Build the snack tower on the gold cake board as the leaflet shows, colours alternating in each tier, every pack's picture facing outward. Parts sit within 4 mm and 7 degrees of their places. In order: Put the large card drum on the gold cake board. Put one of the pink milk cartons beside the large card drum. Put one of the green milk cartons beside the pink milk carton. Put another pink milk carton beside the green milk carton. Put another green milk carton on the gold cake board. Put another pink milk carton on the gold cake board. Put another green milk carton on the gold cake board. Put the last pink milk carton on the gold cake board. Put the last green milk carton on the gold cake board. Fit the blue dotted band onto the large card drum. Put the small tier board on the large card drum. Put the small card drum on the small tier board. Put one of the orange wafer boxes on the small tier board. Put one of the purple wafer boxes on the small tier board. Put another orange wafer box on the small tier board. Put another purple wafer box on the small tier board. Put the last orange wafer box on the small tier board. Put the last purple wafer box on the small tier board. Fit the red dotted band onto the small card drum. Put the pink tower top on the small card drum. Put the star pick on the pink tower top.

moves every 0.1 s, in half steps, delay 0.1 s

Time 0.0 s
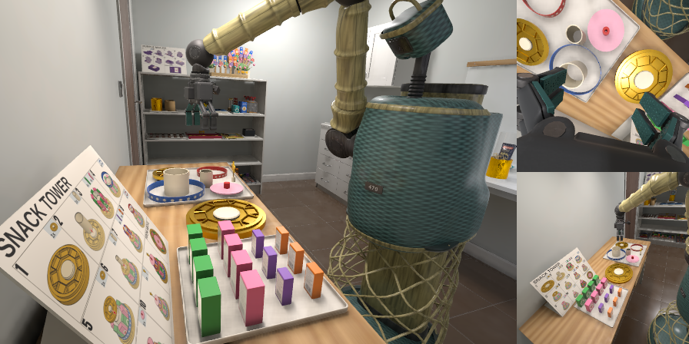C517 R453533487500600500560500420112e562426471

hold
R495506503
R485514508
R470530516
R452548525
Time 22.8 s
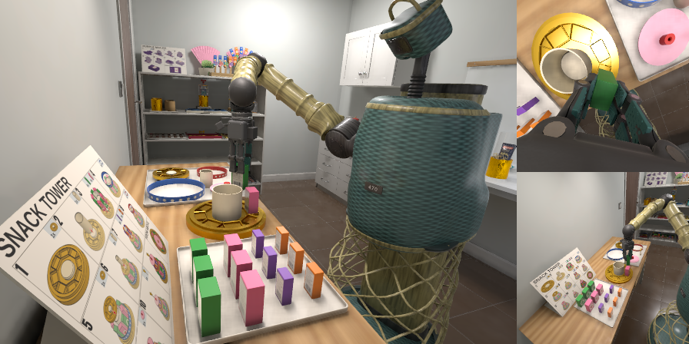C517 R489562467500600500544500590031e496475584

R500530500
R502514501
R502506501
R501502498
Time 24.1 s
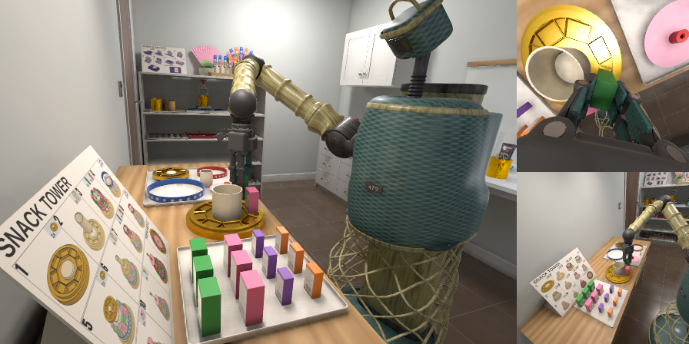C517 R489568467500600500544500590031e494477582

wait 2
R502506501
R502516501500498500500
R500526500
R500532500
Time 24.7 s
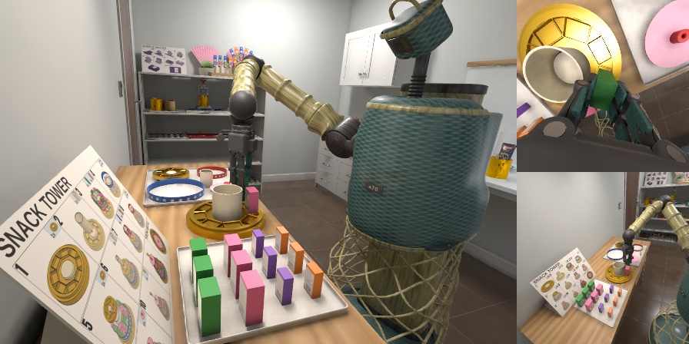C517 R489570467500600500544500590031e493477582

R500526500
R500516500
R500508500
hold
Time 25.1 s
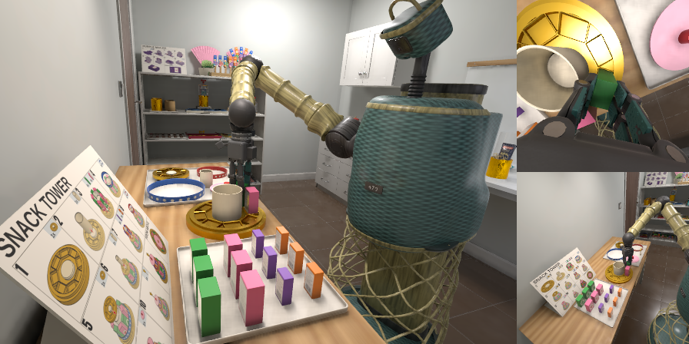C517 R489575467500600500544500590031e492478581

R501506498
hold
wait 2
R500506500500500500503
hold
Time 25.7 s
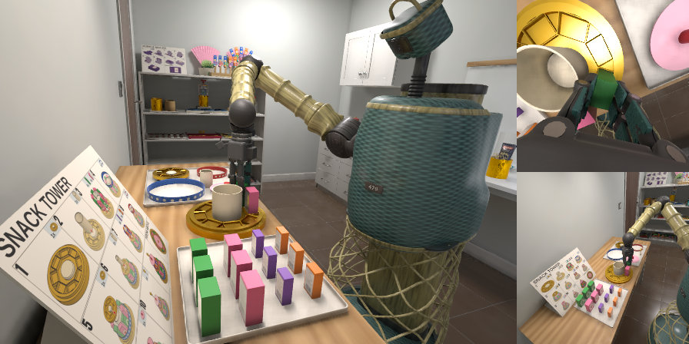C517 R489576467500600500544500590031e492478580

R500500500
R501482498
R503464497e507496511
R501448496e511492512
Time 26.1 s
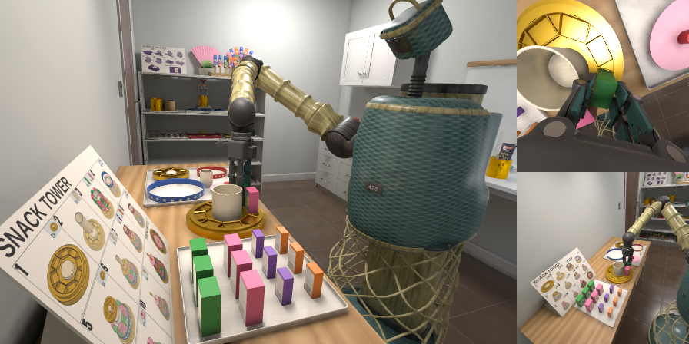C517 R489574467500600500544500590034e492478581

R500442481500506500500e513474492
R502440454500514500500e509454459
R503456425500520500503e499442424
R503480406500524500500e491440396
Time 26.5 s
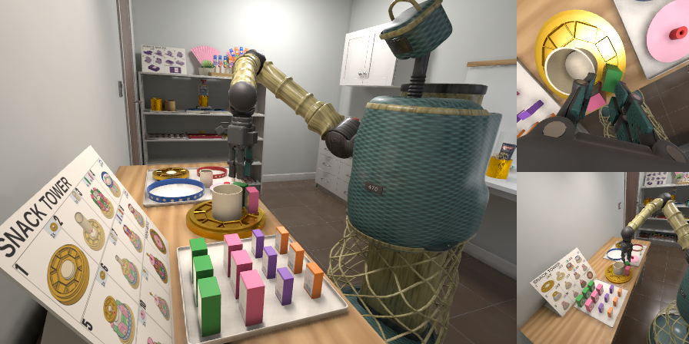C517 R489562460500600500550500587034e494473578

R503500400500526500504e489448385
R502506396500528500500e490458381
R502506396498528499500
R502506396498528499500
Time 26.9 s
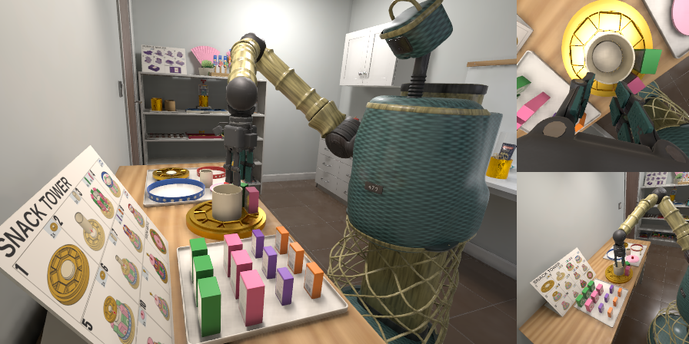C517 R490561439500600501566499575038e493461554

R501506398497528501503
R501506398499528502500e502482389
R504506396500528500500e501490391
R502508396498528499500e506494395
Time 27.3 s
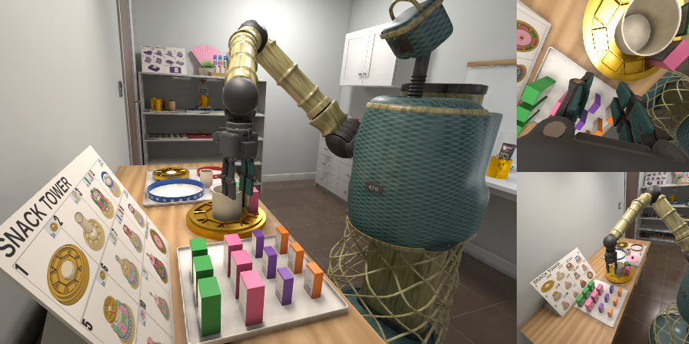C517 R490562416500600501580499560041e493455528

R501508398497528501503e512496397
R501506398497528501500e514500397
R501510406497526501500e514504406
R500516420500522500500e511510420
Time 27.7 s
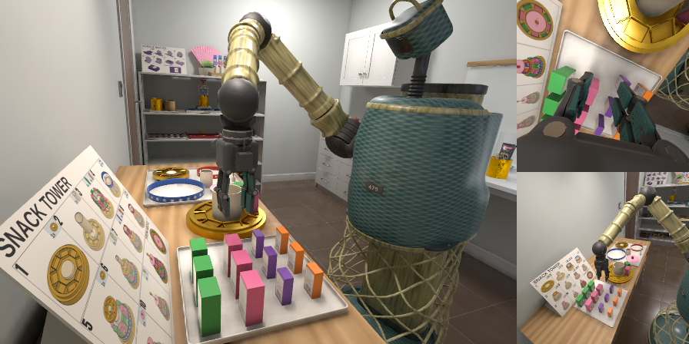C517 R491563394500600500591500542044e495454505

R500520448500514500500e506512443
R502522475497506501500
R499518496497502501500
R499512502
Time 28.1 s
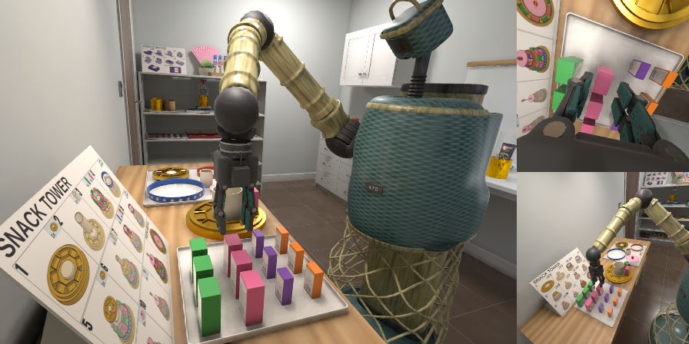C517 R491568385500600500594500534044e497456492

hold
hold
hold
R500500500
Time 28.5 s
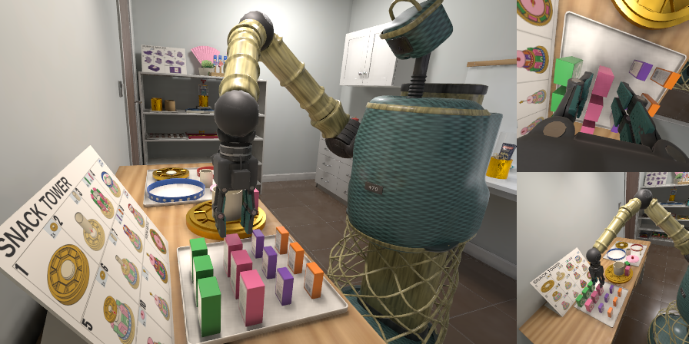C517 R491569385500600500594500534044e496457492

hold
hold
R500502500
hold
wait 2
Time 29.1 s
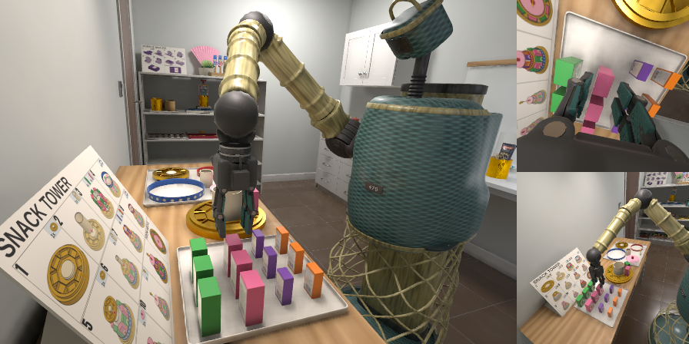C517 R491569385500600500594500534044e496457491

R500508500
R500520500500502500500
R500536500
R500544500
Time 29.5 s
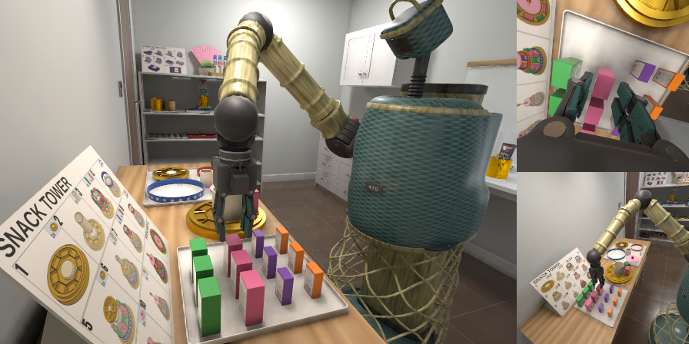C517 R491572385500600500594500533044e496457491

R500536500
R500522500
R502512501e492508499
R500506500
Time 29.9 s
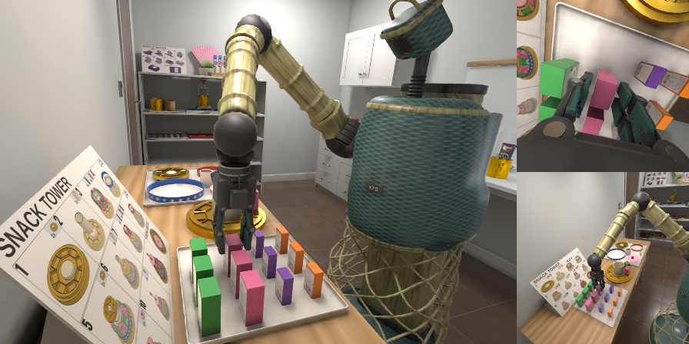C517 R491579385500600500594500533044e495460488

R500502500
hold
R503498499500500500485
R500500500
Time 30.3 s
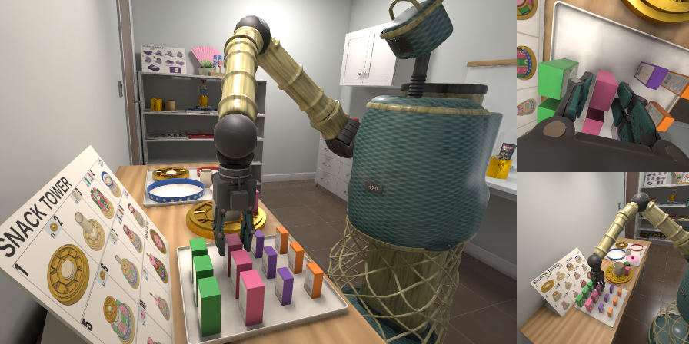C517 R491580385500600500594500533044e494461488

hold
hold
hold
hold
R500486500
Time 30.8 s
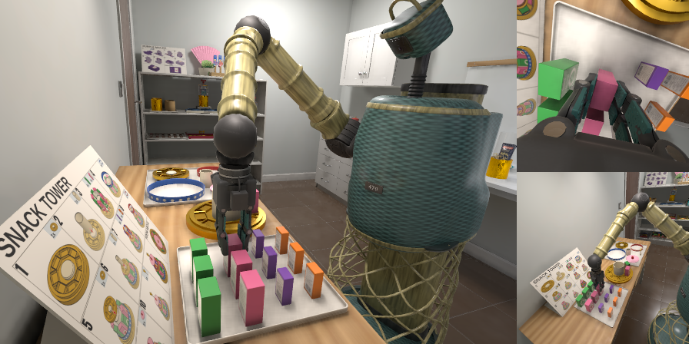C517 R491580385500600500594500533031e494461488

R500472500
R499452508500496500500
R497440522500488500500
R490442551500472500500
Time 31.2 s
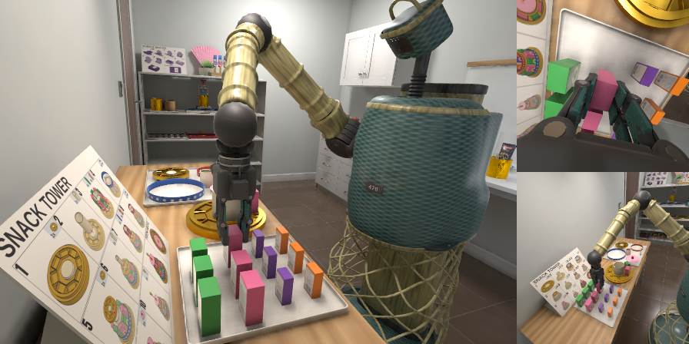C517 R490573386500600500594500535031e495458491

R485454579500458500500e478498602
R480462594500448500500e471510617
R480464601500446500500e474514622
R480466601500446500500
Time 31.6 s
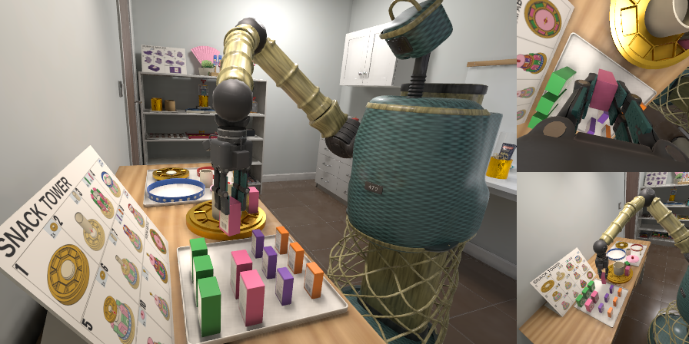C517 R487563403500600500578500563031e492457510

R480466601502444501500
R480468601503444499500
R480466601503446499500e491536621
R480466601502446501500
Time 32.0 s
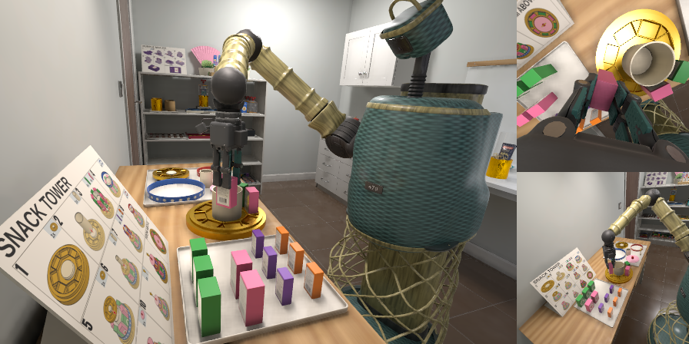C517 R482556425500600499546500589031e488461537

R480466601502446501500
R482466601502446501500
R481466599502446501500e506554611
R478468600503446499500
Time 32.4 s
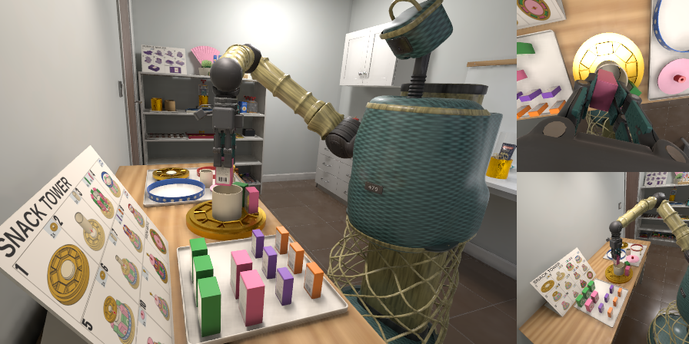C517 R478548447499600499507501600031e489470562

R480476594503448499500
R486498577502458501500
R490526556502468501500
R495556530503482499500
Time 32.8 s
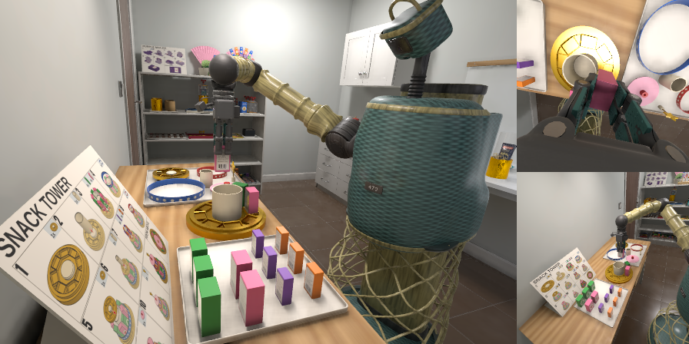C517 R475546466499600499473501596031e491483583

R497574510e485534508
R500578500
R503572499
R502552501
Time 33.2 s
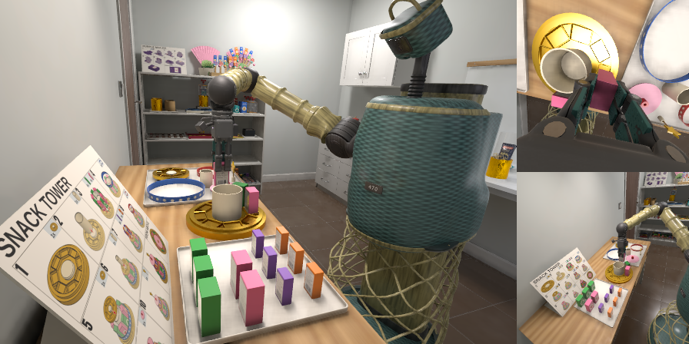C517 R474562468500600500468500595031e488491587

R502532501
R501516498
R501508498
hold
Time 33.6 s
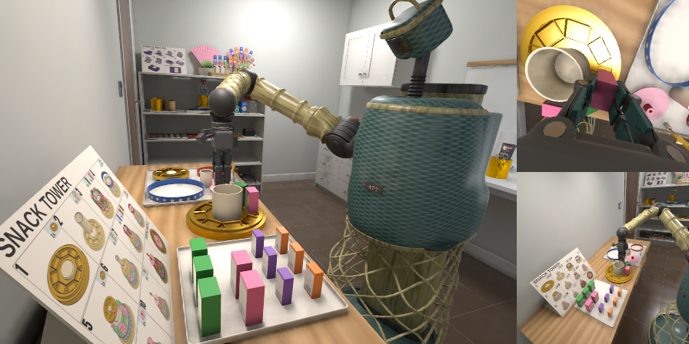C517 R474568468500600500468500595031e487493586

R502498501
hold
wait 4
R503496499
hold
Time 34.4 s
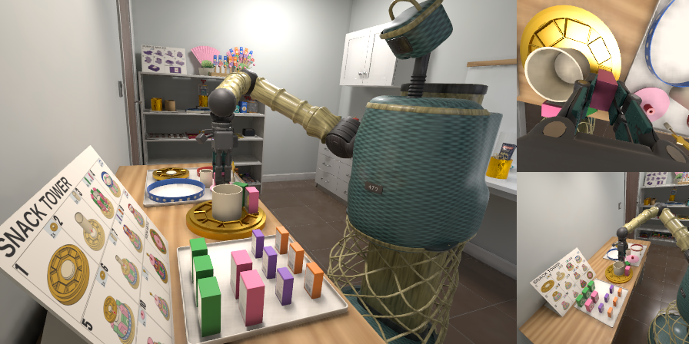C517 R474568468500600500468500595031e487493586

hold
hold
R500508500
R500516500500498500500
